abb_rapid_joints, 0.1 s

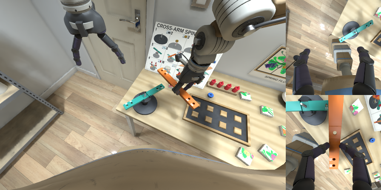R joints 122 23 -117 121 -63 14 -111, 346 -187 201, 6 1 -100, 43 -90 1, 23, tips 0 -17 145, 0 22 146. L joints 137 5 -117 87 -71 47 -101, 393 118 338, 0 0 -100, 0 -100 0, 126, tips 0 75 146, 0 -74 147. Torso joints 532. Base. Camera 89 -5 587, 54 -3 -84, -6 -100 0
T_ROB_R: MoveAbsJ [122.2,23.4,-117.1,120.8,-63.4,14.2,-111.0], vmax, fine, tool0;
T_ROB_R: g_MoveTo 22.7;
T_ROB_R: Set_thumb [0.0,-17.0,145.3];
T_ROB_R: Set_index [0.0,22.3,146.2];
T_ROB_L: MoveAbsJ [136.8,4.6,-117.3,86.6,-70.9,46.9,-101.3], vmax, fine, tool0;
T_ROB_L: g_MoveTo 126.1;
T_ROB_L: Set_thumb [0.0,74.6,146.0];
T_ROB_L: Set_index [0.0,-74.0,146.6];
Set_torso [531.9];
Set_base [0.0,0.0,0.0];

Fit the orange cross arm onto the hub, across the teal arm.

T_ROB_R: MoveAbsJ [117.0,12.0,-114.8,111.9,-61.7,13.2,-110.1], vmax, fine, tool0;
T_ROB_R: g_MoveTo 8.1;
T_ROB_R: Set_thumb [0.0,14.8,127.0];
T_ROB_R: Set_index [0.0,-25.4,116.5];
T_ROB_L: MoveAbsJ [136.8,4.7,-117.2,86.8,-70.9,46.8,-101.2], vmax, fine, tool0;
